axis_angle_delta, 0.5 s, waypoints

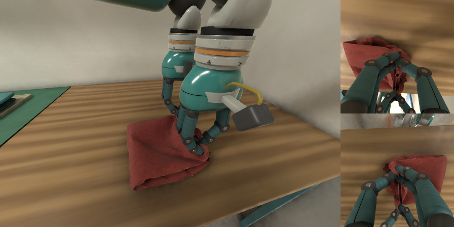R 350 -28 76, 0 2 -100, -37 93 2, 0, tips 0 -9 145, 12 2 146, -12 3 146. L 466 20 78, 0 2 -100, 38 -93 -2, 0, tips 0 5 144, 12 -4 146, -12 -3 146. Base. Head 7 36. Camera 195 11 255, 81 10 -58, 12 -99 0

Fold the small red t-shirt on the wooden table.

right position: 0.4 -1.0 -2.4; rotation: 0.99 0.16 -0.01 5.2; thumb: 0.0 2.7 -1.7; index: 0.0 -1.9 -1.1; middle: 0.0 -2.1 -1.2
left position: 0.3 -0.9 -2.4; rotation: 0.99 0.14 -0.01 5.3; gripper: 0.0; thumb: 0.0 -2.5 -1.6; index: 0.0 2.0 -1.2; middle: 0.0 2.0 -1.1
base: 0.0 0.0 0.0
head: -0.1 0.0
